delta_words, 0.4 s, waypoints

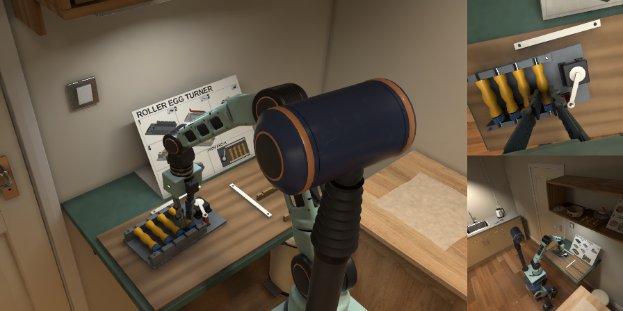R -134 972 1019, 0 100 1, 72 0 70, 19. Camera 1030, 0 59 81, 100 -1 0

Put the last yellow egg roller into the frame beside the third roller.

R tipaway 0 open 10
